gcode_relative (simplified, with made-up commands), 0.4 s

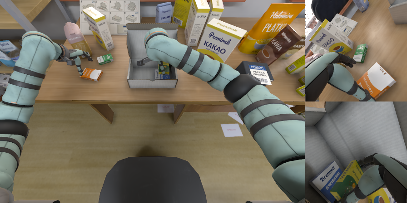R 603 -47 854, 0 -27 -96, 100 1 0, 81, tips 12 -12 103, 18 89 104, 3 87 105. L 615 337 832, 0 0 -100, -98 21 0, 81, tips 13 10 103, 18 -89 104, 4 -89 105. Base. Head 0 48. Camera 193 1 1250, 47 0 -88, 0 -100 0

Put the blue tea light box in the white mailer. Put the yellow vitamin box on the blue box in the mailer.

T1 G91 G1 X2.6 Y-0.4 Z-42.6 A0.0 B0.0 C0.0 S72.8
